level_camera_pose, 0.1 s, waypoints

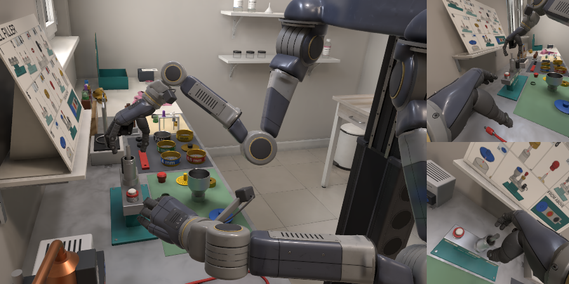R -213 397 837, -7 100 -6, -95 -8 -29, 60, tips 15 9 124, 24 84 126, 6 84 126, -10 41 64, -21 39 59. L -59 444 585, -6 74 67, 82 43 -39, 96, tips 15 12 123, 21 -106 124, 4 -106 125, -12 -107 122, -28 -104 102. Base. Camera 619, 2 40 92, 100 -5 0
R447599459493600494405492471060t500500500i500500500m500500500r500500500l500500500 L485611396494574567582543461096t500500500i500500500m500500500r500500500l500500500 B500500500

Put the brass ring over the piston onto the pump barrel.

R447599459493600496405492471060r500500501
